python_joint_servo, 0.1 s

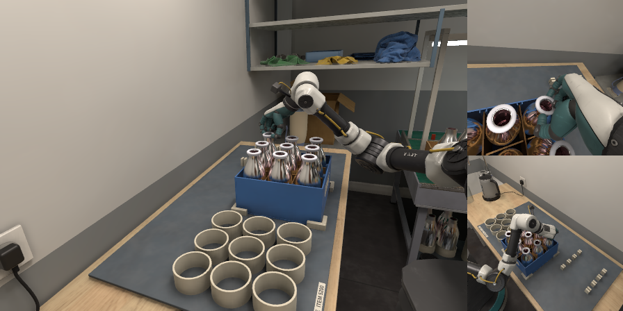R joints 43 65 104 48 -100 59, 493 -534 1104, 22 19 -96, 66 -75 0, 21, tips 17 22 106, 17 72 107, 7 43 72, -10 41 64, -22 39 58. Torso joints 273. Base. Camera 408 422 1409, 20 -91 -36, -98 -20 -5
arm.servo_j([0.755, 1.132, 1.820, 0.846, -1.753, 1.028])
arm.gripper.move(0.021)
arm.move_thumb(0.017, 0.022, 0.106)
arm.move_index(0.017, 0.072, 0.107)
arm.move_middle(0.007, 0.043, 0.072)
arm.move_ring(-0.010, 0.041, 0.064)
arm.move_little(-0.022, 0.039, 0.058)
torso.move(0.273)
base.move(0.000, 0.000, 0.000)

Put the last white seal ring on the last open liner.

arm.servo_j([0.762, 1.125, 1.812, 0.840, -1.755, 1.019])
arm.gripper.move(0.024)
arm.move_thumb(0.016, 0.019, 0.106)
arm.move_index(0.017, 0.075, 0.107)
arm.move_middle(0.007, 0.043, 0.071)
arm.move_ring(-0.010, 0.041, 0.065)
arm.move_little(-0.021, 0.039, 0.058)
